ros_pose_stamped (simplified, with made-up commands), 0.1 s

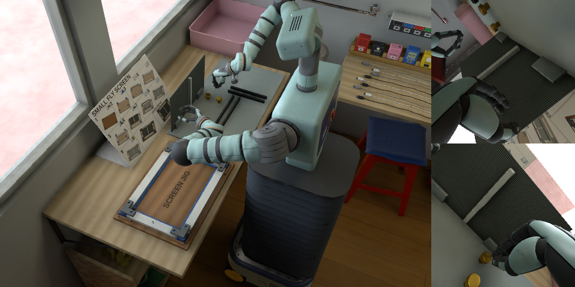R 462 -252 127, 10 0 -100, 100 0 10, 0, tips 13 36 103, 18 44 105, 4 41 105. L 526 -15 130, 98 17 -14, -18 98 -1, 25, tips 13 -20 104, 18 -58 105, 3 -58 105. Base. Camera -153 1077 1384, 28 -60 -75, -90 -43 0
right_pose: {position: {x: 0.4624, y: -0.2520, z: 0.1272}, orientation: {x: 0.707, y: 0.705, z: 0.035, w: 0.034}}
right_gripper: {position: 0.0000}
right_thumb: {thumb_x: 0.0126, thumb_y: 0.0364, thumb_z: 0.1032}
right_index: {index_x: 0.0180, index_y: 0.0442, index_z: 0.1053}
right_middle: {middle_x: 0.0039, middle_y: 0.0405, middle_z: 0.1047}
left_pose: {position: {x: 0.5257, y: -0.0151, z: 0.1302}, orientation: {x: -0.070, y: 0.752, z: 0.053, w: 0.654}}
left_gripper: {position: 0.0253}
left_thumb: {thumb_x: 0.0128, thumb_y: -0.0204, thumb_z: 0.1041}
left_index: {index_x: 0.0177, index_y: -0.0583, index_z: 0.1051}
left_middle: {middle_x: 0.0031, middle_y: -0.0583, middle_z: 0.1051}
base: {forward: 0.0000, left: 0.0000, turn_left: 0.000}

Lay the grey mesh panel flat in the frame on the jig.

right_pose: {position: {x: 0.4625, y: -0.2520, z: 0.1274}, orientation: {x: 0.707, y: 0.705, z: 0.035, w: 0.034}}
right_thumb: {thumb_x: 0.0124, thumb_y: 0.0386, thumb_z: 0.1026}
right_index: {index_x: 0.0180, index_y: 0.0420, index_z: 0.1042}
right_middle: {middle_x: 0.0032, middle_y: 0.0405, middle_z: 0.1043}
left_pose: {position: {x: 0.5269, y: -0.0355, z: 0.1307}, orientation: {x: -0.028, y: 0.718, z: 0.021, w: 0.695}}
left_thumb: {thumb_x: 0.0128, thumb_y: -0.0211, thumb_z: 0.1043}
left_index: {index_x: 0.0177, index_y: -0.0585, index_z: 0.1051}
left_middle: {middle_x: 0.0031, middle_y: -0.0576, middle_z: 0.1046}
base: {forward: 0.0000, left: -0.0002, turn_left: 0.000}
